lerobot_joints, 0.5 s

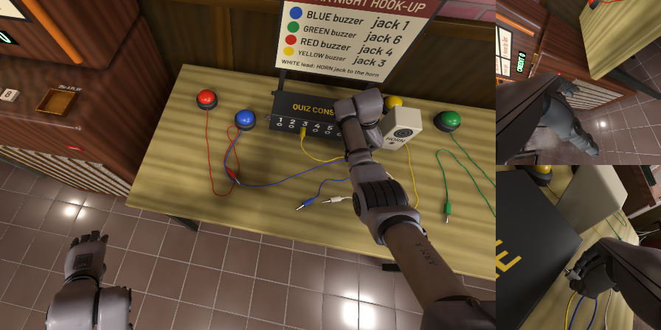R joints 40 17 41 -9 -95 94, 515 -500 58, -10 28 -95, -35 -91 -23, 10, tips 15 34 124, 22 60 125, 5 59 125, -12 43 55, -28 40 51. L joints -28 15 133 -11 -67 1, 329 377 131, 4 40 -92, -100 7 -2, 96, tips 15 12 123, 26 -105 124, 5 -106 125, -16 -106 122, -40 -102 103. Torso joints 617. Base. Camera 217 -14 819, 39 -9 -92, -24 -97 0
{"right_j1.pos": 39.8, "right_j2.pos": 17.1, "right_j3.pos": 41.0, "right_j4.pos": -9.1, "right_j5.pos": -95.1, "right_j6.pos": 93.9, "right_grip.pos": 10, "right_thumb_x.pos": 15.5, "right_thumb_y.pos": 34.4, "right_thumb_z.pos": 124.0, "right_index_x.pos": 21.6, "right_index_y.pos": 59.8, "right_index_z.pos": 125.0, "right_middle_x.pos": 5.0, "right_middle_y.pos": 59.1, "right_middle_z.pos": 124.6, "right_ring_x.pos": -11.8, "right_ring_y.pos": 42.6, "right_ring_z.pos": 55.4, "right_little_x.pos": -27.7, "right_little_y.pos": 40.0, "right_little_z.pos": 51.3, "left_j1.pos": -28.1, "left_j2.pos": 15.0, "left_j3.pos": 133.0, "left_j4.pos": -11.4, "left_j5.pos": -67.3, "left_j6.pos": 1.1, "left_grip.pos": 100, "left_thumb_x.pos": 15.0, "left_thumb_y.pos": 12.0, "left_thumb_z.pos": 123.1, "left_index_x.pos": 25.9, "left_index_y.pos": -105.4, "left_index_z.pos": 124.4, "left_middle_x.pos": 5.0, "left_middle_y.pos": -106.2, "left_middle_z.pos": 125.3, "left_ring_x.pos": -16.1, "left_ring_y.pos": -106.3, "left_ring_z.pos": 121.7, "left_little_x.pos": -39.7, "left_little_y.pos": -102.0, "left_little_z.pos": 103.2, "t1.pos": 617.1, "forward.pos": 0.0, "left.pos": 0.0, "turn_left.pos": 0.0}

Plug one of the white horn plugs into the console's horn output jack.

{"right_j1.pos": 41.2, "right_j2.pos": 17.0, "right_j3.pos": 38.6, "right_j4.pos": -9.5, "right_j5.pos": -93.9, "right_j6.pos": 94.0, "right_grip.pos": 0, "right_thumb_x.pos": 19.1, "right_thumb_y.pos": 61.6, "right_thumb_z.pos": 112.6, "right_index_x.pos": 20.6, "right_index_y.pos": 45.3, "right_index_z.pos": 119.4, "right_middle_x.pos": 5.0, "right_middle_y.pos": 47.2, "right_middle_z.pos": 118.5, "right_ring_x.pos": -11.6, "right_ring_y.pos": 42.3, "right_ring_z.pos": 55.8, "right_little_x.pos": -27.5, "right_little_y.pos": 40.1, "right_little_z.pos": 51.2, "left_j1.pos": -28.0, "left_j2.pos": 15.0, "left_j3.pos": 133.0, "left_j4.pos": -11.4, "left_j5.pos": -67.3, "left_j6.pos": 1.0, "left_grip.pos": 100, "left_thumb_x.pos": 15.0, "left_thumb_y.pos": 12.0, "left_thumb_z.pos": 123.1, "left_index_x.pos": 25.9, "left_index_y.pos": -105.4, "left_index_z.pos": 124.4, "left_middle_x.pos": 5.0, "left_middle_y.pos": -106.2, "left_middle_z.pos": 125.3, "left_ring_x.pos": -16.1, "left_ring_y.pos": -106.3, "left_ring_z.pos": 121.7, "left_little_x.pos": -39.7, "left_little_y.pos": -102.0, "left_little_z.pos": 103.2, "t1.pos": 617.1, "forward.pos": -0.1, "left.pos": 0.0, "turn_left.pos": 0.0}
